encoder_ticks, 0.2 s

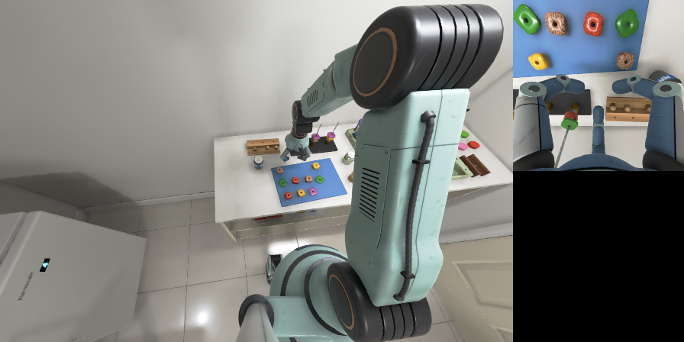R joints -7 34 109 -2 33 -60, 472 54 96, 0 -1 -100, 37 93 -1, 44, tips 0 -30 132, 26 15 132, -26 15 133. Torso joints 317. Base. Camera 35 211 731, 49 0 -87, 1 -100 0
1972,2432,3283,2028,2426,1367,44,0,-30,132,26,15,132,-26,15,133,317,0,0,2048

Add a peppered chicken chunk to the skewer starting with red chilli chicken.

1931,2458,3316,2027,2366,1407,44,0,-30,132,26,14,132,-27,15,132,317,0,0,2048
